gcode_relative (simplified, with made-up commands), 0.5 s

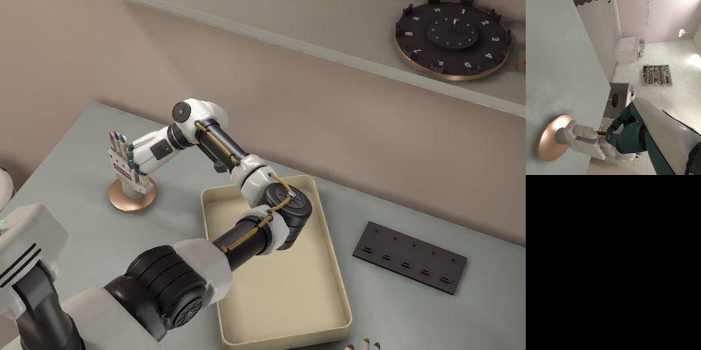R 480 -456 998, 70 5 -71, -5 100 2, 0, tips 15 41 124, 17 53 126, 6 45 64, -10 42 57, -22 42 52. Base. Camera -495 101 2290, 45 -44 -78, -71 -71 -1

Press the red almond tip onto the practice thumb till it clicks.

G91 G1 X-1.5 Y-3.8 Z-10.0 A0.9 B0.3 C-1.7 S0.0
